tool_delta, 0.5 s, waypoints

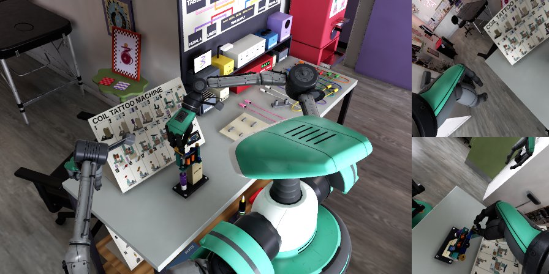R -81 842 934, -1 100 -4, -65 -4 -76, 0, tips 5 38 124, 25 55 126, 7 45 72, -10 41 65, -21 40 57. L -307 750 694, 0 100 0, 61 0 -79, 10, tips 15 -29 124, 15 -64 126, 7 -44 74, -10 -40 66, -21 -39 59. Base. Camera 1950, 0 65 76, 100 0 0

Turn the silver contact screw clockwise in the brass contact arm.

R500500500t510504497i493496497m500500499r500500500l500500500 L500500500500500500499t500500500i500500500m499501500r500499500l500500500 B500500500
